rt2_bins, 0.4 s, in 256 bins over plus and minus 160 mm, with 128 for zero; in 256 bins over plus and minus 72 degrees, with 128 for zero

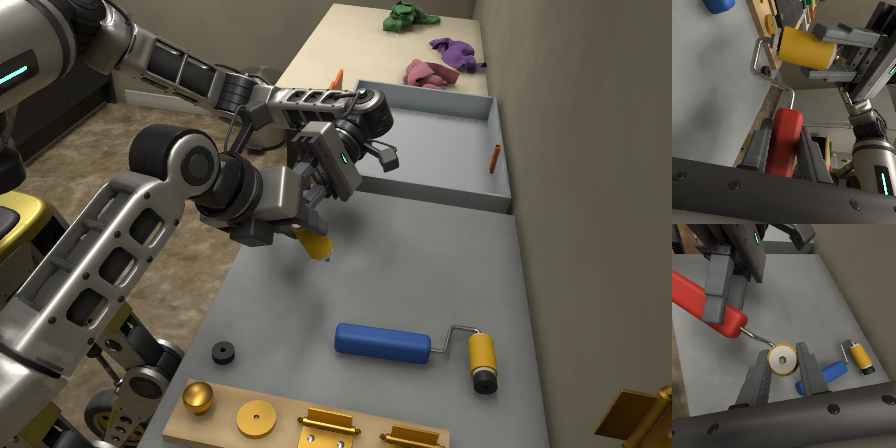R 479 -13 1003, 46 57 -68, 88 -17 45, 29. L 435 64 970, -40 -85 -34, -46 -14 88, 28. Base. Camera 587 -510 1395, -11 79 -60, 98 19 7

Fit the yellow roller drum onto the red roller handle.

0 128 128 128 127 128 128 136 128 128 128 128 128 128 254 128 128 128
